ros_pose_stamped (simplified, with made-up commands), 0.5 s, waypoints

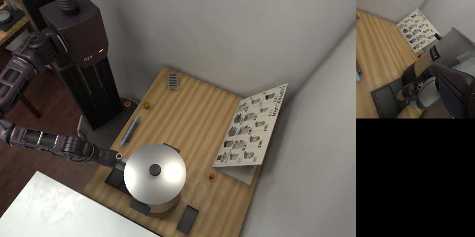R 489 -207 190, 0 0 -100, 69 73 0, 19, tips 11 17 104, 12 59 105, 5 38 53, -9 36 47, -18 35 43. Base. Camera 861 -264 1152, -31 35 -88, 68 73 5
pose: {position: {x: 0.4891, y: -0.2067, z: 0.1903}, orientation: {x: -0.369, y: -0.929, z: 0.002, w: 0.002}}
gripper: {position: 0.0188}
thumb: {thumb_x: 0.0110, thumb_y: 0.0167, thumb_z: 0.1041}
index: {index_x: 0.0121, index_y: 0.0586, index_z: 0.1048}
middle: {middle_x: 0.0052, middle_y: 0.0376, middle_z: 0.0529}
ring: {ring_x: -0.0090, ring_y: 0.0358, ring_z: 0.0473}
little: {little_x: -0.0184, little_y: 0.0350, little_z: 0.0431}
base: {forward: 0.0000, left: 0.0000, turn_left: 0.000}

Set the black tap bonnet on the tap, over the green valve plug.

pose: {position: {x: 0.4887, y: -0.2085, z: 0.1894}, orientation: {x: -0.607, y: -0.795, z: 0.006, w: 0.001}}
gripper: {position: 0.0031}
thumb: {thumb_x: 0.0132, thumb_y: 0.0360, thumb_z: 0.1000}
index: {index_x: 0.0150, index_y: 0.0402, index_z: 0.0991}
middle: {middle_x: 0.0052, middle_y: 0.0371, middle_z: 0.0536}
ring: {ring_x: -0.0091, ring_y: 0.0360, ring_z: 0.0472}
little: {little_x: -0.0179, little_y: 0.0342, little_z: 0.0437}
base: {forward: 0.0001, left: 0.0000, turn_left: 0.000}
